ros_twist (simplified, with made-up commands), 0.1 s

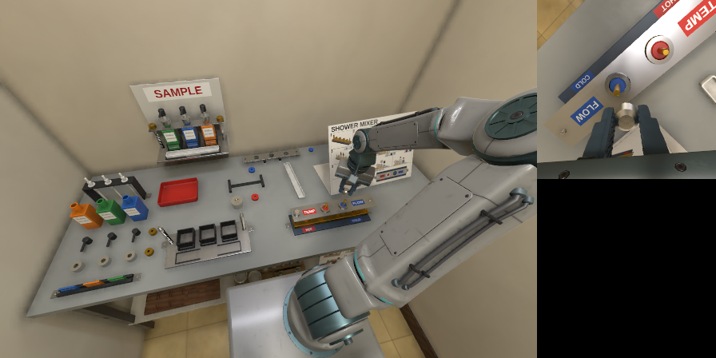R 393 -234 151, 0 1 -100, 59 81 1, 24. Base. Head -12 49. Camera 0 134 736, 65 -13 -75, -20 -98 0

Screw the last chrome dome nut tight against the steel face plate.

twist: {linear: {x: -0.041, y: -0.242, z: -0.045}, angular: {x: -0.02, y: 0.02, z: 0.59}}
gripper: {position: 0.000}
cmd_vel: {linear: {x: 0.000, y: 0.000}, angular: {z: 0.00}}
head: {pan: 0.00, tilt: 0.00}
